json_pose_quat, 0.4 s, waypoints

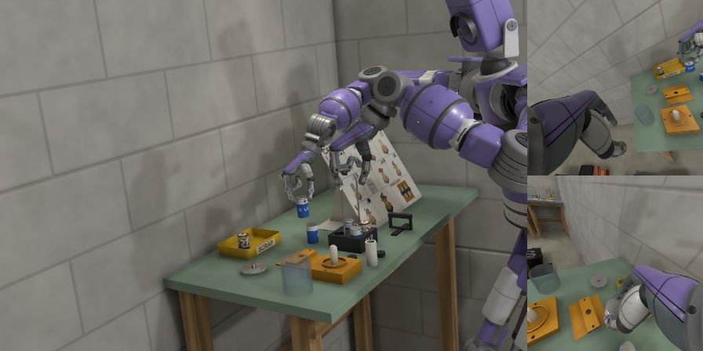R 548 -189 160, -6 39 -92, 100 -3 -7, 15, tips 15 26 124, 15 68 125, 7 45 63, -10 43 56. L 497 192 296, 1 -1 -100, -94 34 -1, 20, tips 15 -23 124, 15 -72 126, 6 -43 74, -10 -41 66. Base. Camera 823 1494 643, -10 -97 -23, -99 13 -11
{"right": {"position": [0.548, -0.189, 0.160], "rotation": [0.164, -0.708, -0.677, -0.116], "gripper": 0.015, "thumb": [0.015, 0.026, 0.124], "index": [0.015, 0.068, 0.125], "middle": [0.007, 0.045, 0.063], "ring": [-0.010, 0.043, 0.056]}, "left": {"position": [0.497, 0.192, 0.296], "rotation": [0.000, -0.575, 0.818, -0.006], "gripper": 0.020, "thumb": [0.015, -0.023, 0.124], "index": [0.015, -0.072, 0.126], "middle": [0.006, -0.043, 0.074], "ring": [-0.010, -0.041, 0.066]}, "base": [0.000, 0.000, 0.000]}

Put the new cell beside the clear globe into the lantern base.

{"right": {"position": [0.461, -0.178, 0.145], "rotation": [0.171, -0.692, -0.692, -0.112], "gripper": 0.000, "thumb": [0.017, 0.043, 0.120], "index": [0.018, 0.050, 0.120], "ring": [-0.010, 0.042, 0.056]}, "left": {"rotation": [0.001, -0.575, 0.818, -0.006], "index": [0.015, -0.071, 0.126]}}
